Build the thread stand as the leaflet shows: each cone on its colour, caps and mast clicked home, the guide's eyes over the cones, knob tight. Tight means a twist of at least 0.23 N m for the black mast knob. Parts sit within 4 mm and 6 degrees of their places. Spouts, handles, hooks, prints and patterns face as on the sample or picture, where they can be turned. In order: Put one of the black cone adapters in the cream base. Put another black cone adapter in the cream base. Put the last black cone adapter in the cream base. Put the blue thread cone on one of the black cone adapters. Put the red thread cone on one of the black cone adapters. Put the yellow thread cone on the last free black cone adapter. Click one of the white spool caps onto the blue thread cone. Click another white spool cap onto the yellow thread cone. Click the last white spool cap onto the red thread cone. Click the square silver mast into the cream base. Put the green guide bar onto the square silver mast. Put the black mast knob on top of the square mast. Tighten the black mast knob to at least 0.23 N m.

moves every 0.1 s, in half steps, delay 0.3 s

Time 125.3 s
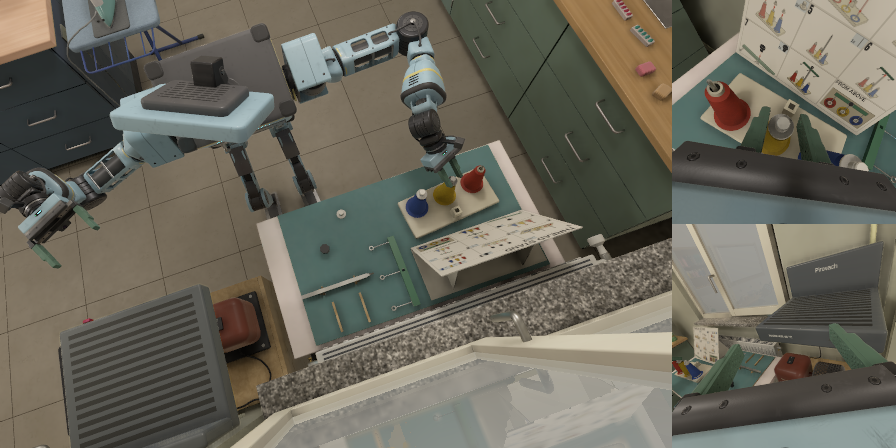C572 R334708305574507433433503426110e278774369 L577782370549569447427500432035e545741476

L474452509499510498500
L446452504500520500500
L424466495500530500505
L416480489500534500500
L418490489500536500500
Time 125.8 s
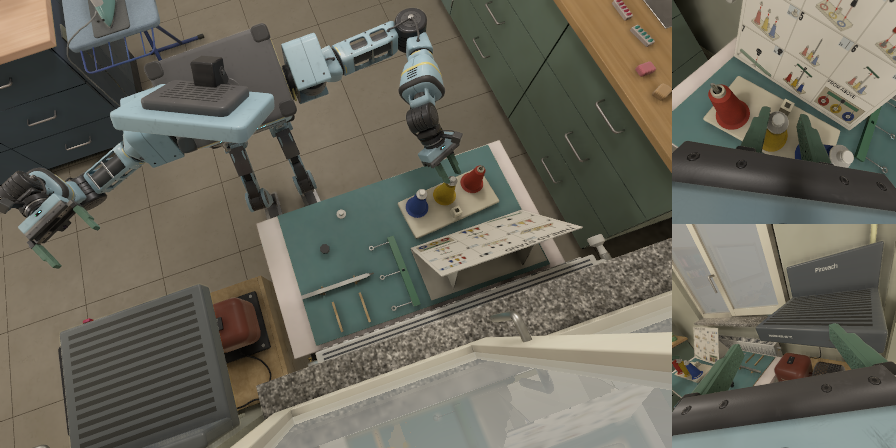C572 R334708305574507433433503426110e278774369 L573775371547569445424501436035e544740478

L421496487500536500500
L426500488502536499500
L428502487503536501500
L430502488501536502500
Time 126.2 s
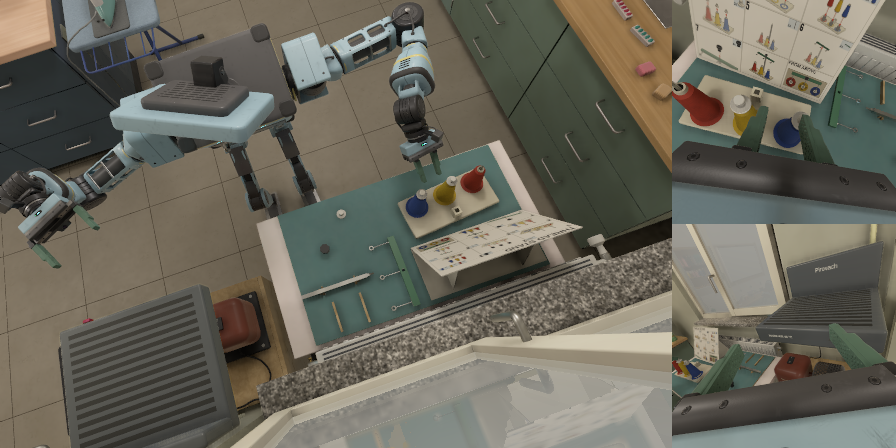C572 R334708305574507433433503426110e278774369 L555771369532569434410501457040e542738482

L432502488500536500500
L433502490500536500500e505512490
L433506490500536500500
L435508491500536500500
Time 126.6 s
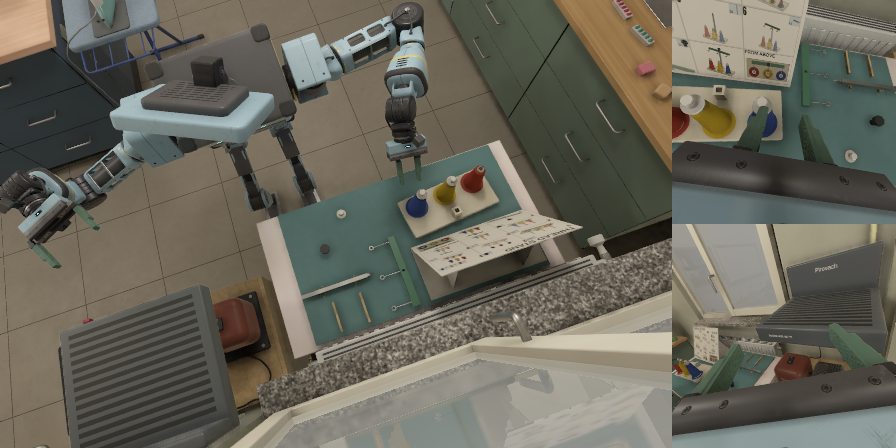C572 R334708305574507433433503426110e278774369 L539772366513569429402501483040e542738482

L438514492502536499500
L438518492502536499500
L438524492501536502500
L439528494501536502500
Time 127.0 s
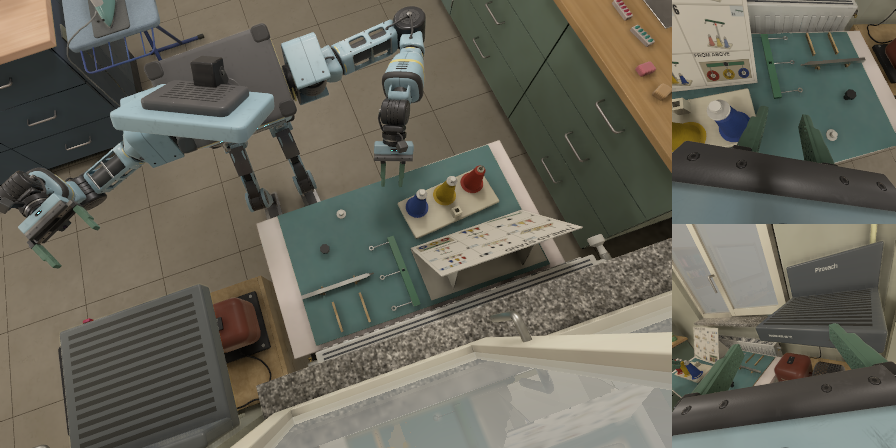C572 R334708305574507433433503426110e278774369 L525773364494570428400502510040e543740479

L441532495500536500500
L443536495500536500500
L447544495502534499500
L450550496502534499500
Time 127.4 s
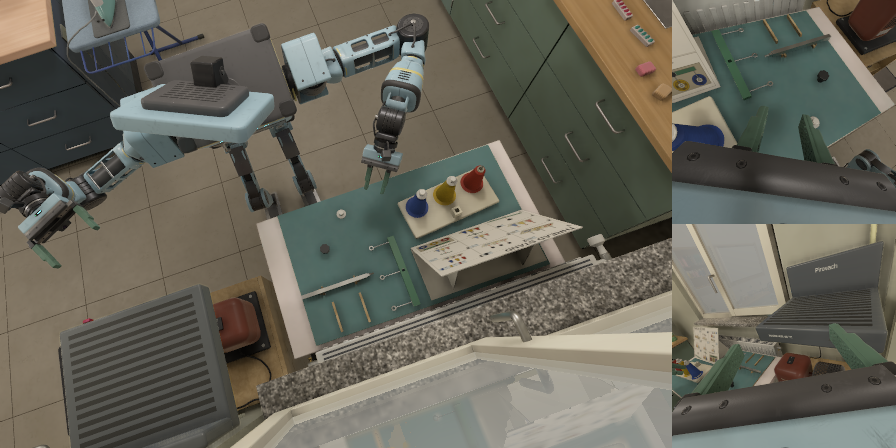C572 R334708305574507433433503426110e278774369 L510779362473570434408501540040e546742473

L450556496500536500500
L449558494501536502500
L449564494500534500500
L451566494500532500500
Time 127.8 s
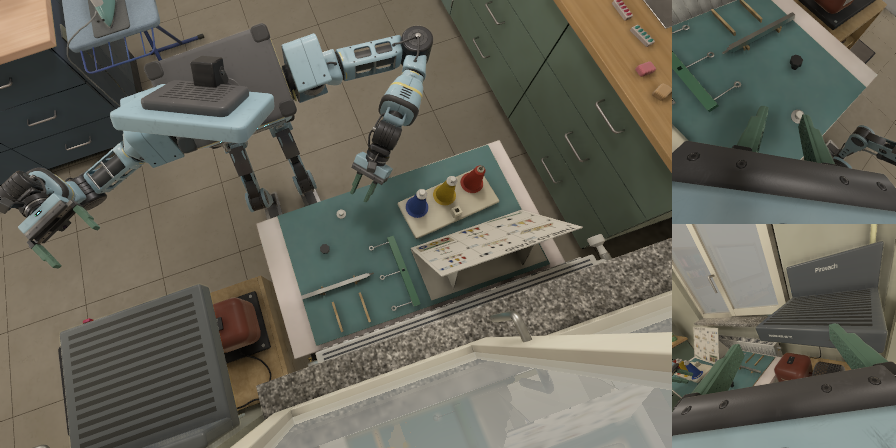C572 R334708305574507433433503426110e278774369 L498790361457571444422501562040e548747465

L461558492502522499500
L474544492502512499500
L488526496
L496510499
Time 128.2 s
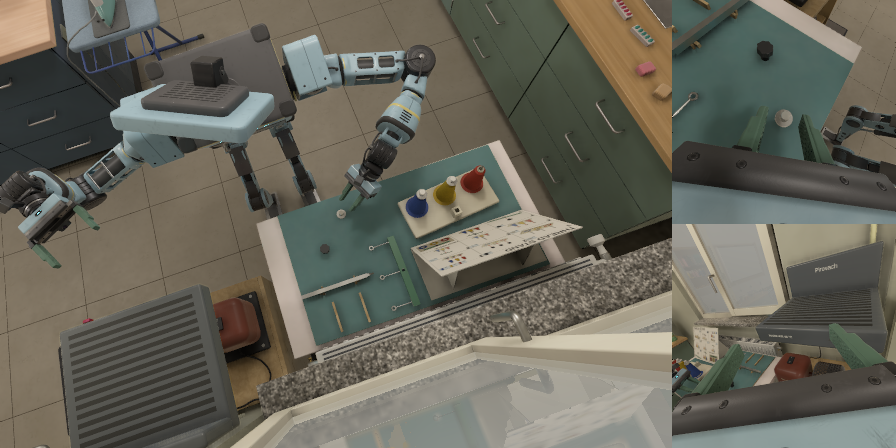C572 R334708305574507433433503426110e278774369 L489802360445571455437501578040e549753456

hold
hold
L494518494500500500485e500502489
L486538490
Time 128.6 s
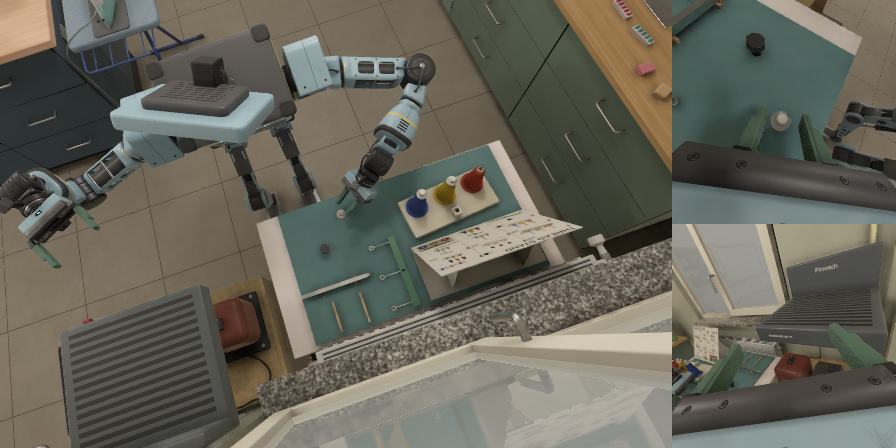C572 R334708305574507433433503426110e278774369 L487807359444571457439500580040e549757452

L485544488
L488538491
L492522496
hold
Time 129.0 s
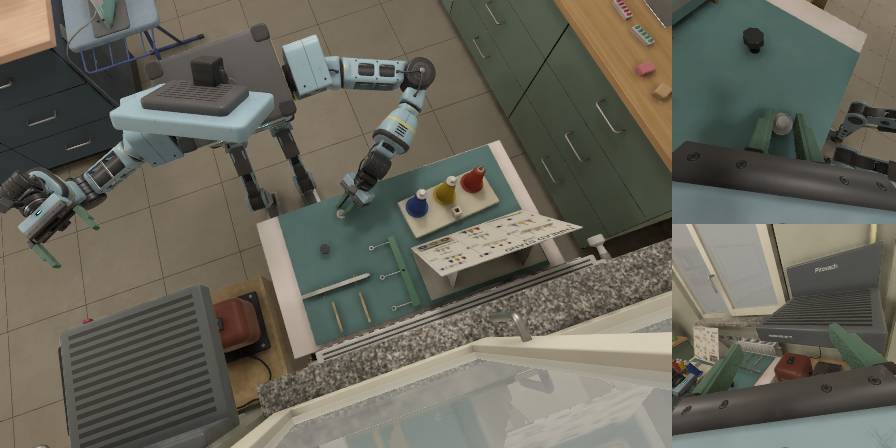C572 R334708305574507433433503426110e278774369 L485812358444571457440500580025e549758450

hold
L502500499498500501474
hold
L500500500500500500500
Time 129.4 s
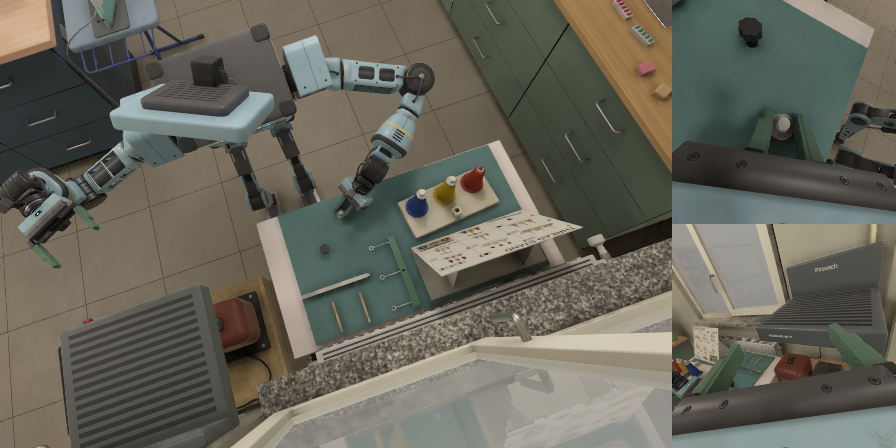C572 R334708305574507433433503426110e278774369 L483816357444571457439500580025e549761447

hold
hold
hold
L504472499500498500500
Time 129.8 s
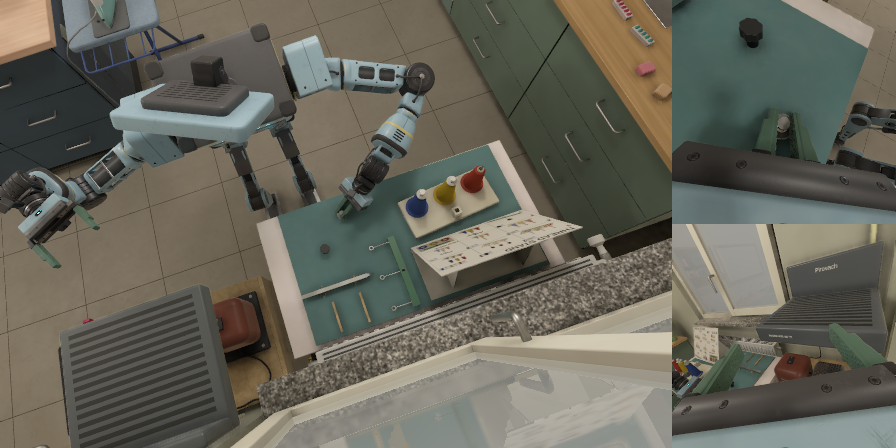C572 R334708305574507433433503426110e278774369 L483816357444571457439501580016e549761448

L509442501500494500500
L525420504500488500500
L541410507500482500500
L554408509500476500500
L563410510500472500500
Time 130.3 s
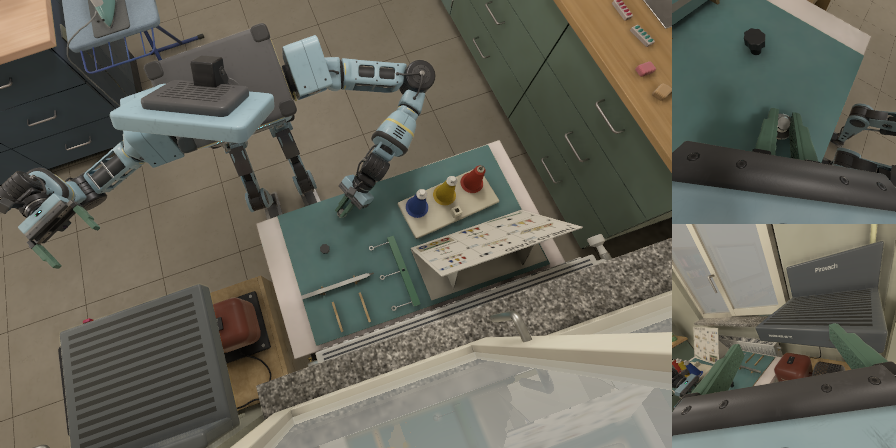C572 R334708305574507433433503426110e278774369 L484810357445571456438501578016e549759449

L569414510500470500500
L572418511500470500500
L581426512500468500500
L588434514500466500500
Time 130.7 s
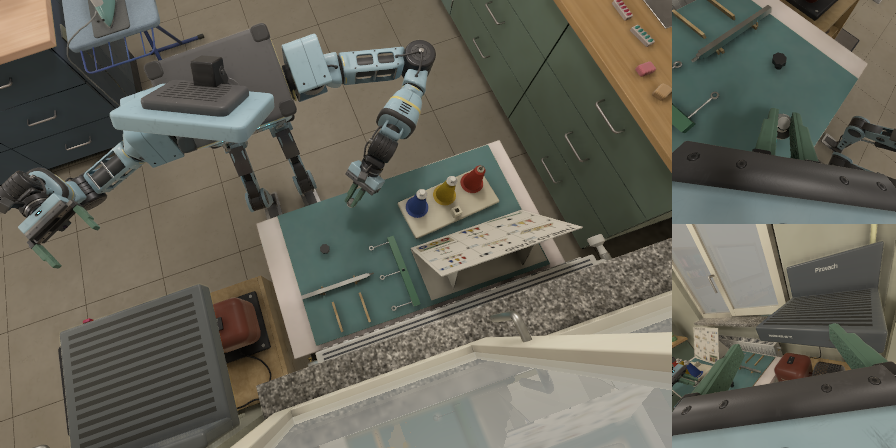C572 R334708305574507433433503426110e278774369 L497788359455571445423501564016e549747463

L597446517501464502500
L603458517500464500500e484484546
L608472517500464500500e485492541
L611484520500464500500
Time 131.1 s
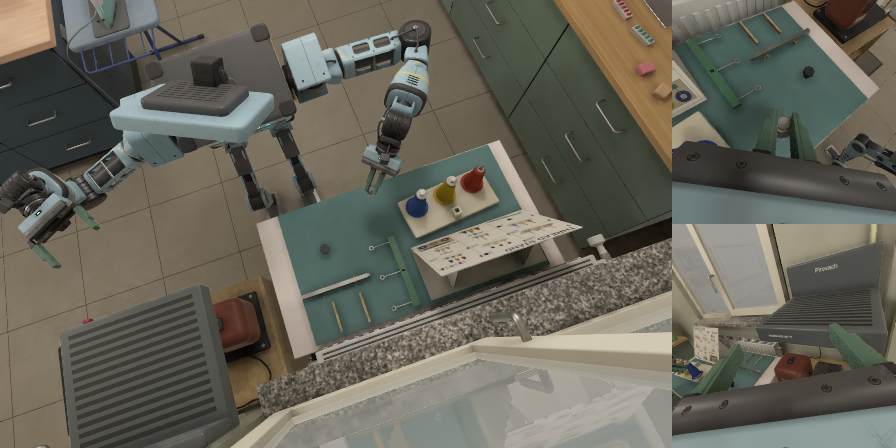C572 R334708305574507433433503426110e278774369 L515772362470571436410501543016e545741474

L612494522500464500500
L614500522499464498500
L614500522499464498500
L614500522500464500500
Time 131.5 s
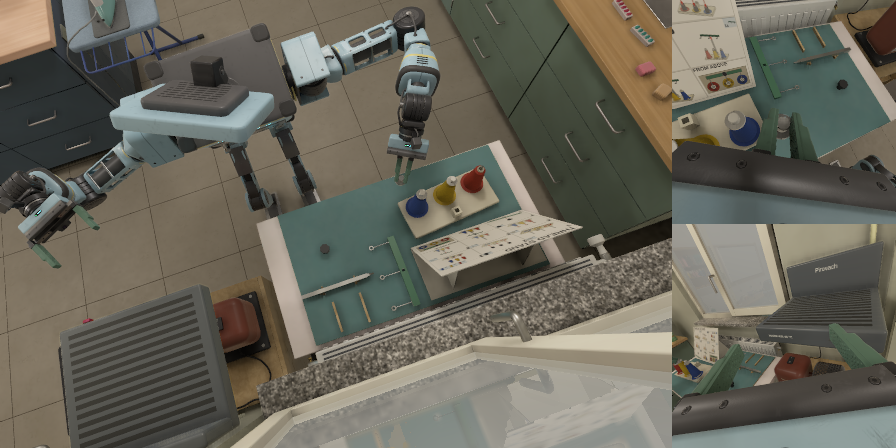C572 R334708305574507433433503426110e278774369 L539767367487571430402500518016e542739482

L612500522500466500500e499502503
L612500522500468500500
L612500522500470500500
L610504525499472498500
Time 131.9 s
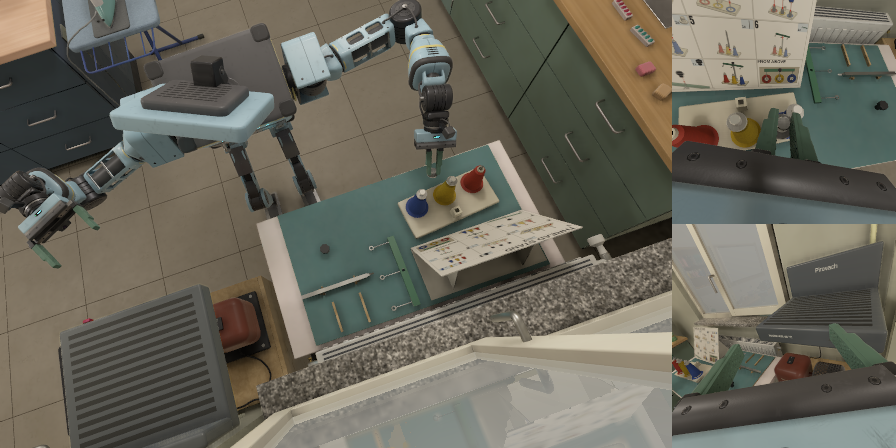C572 R334708305574507433433503426110e278774369 L560767371504570429400500494016e541737485

L605510522499476498500
L596516521500478500500
L569528514500484500500
L539536508
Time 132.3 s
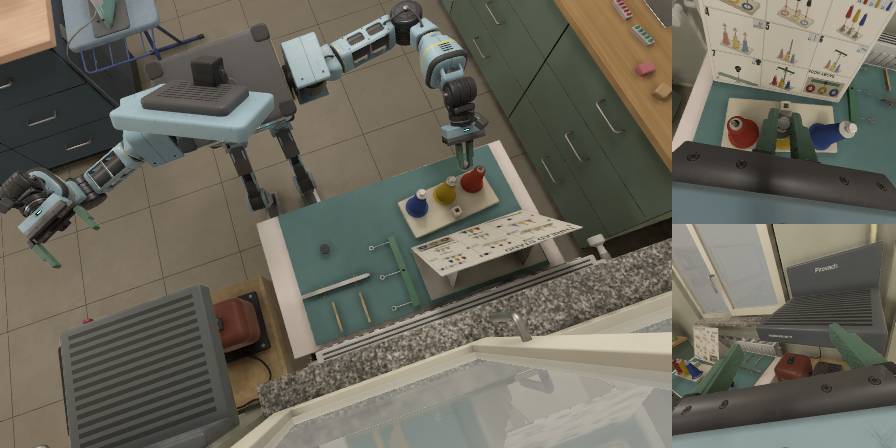C572 R334708305574507433433503426110e278774369 L585767376520570432404500472016e541738483

L516526503
L503508501500498500500
hold
hold
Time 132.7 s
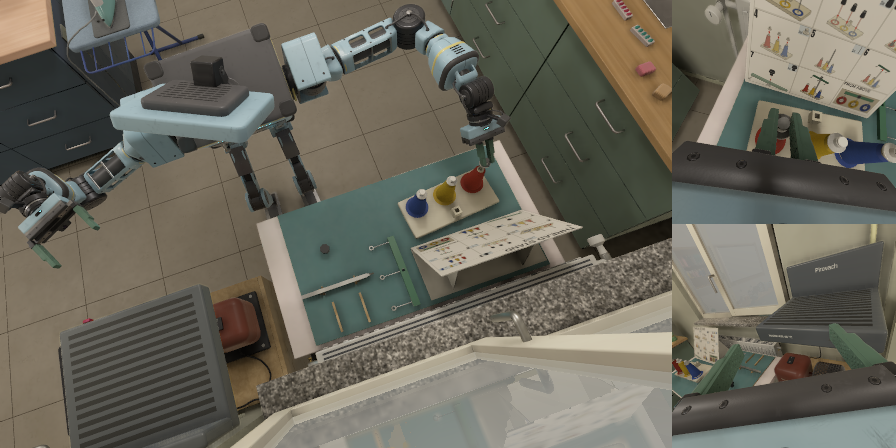C572 R334708305574507433433503426110e278774369 L600773380527570434408500461016e543739480

L500500500
L500504500501500497500
L498508501
L498510501
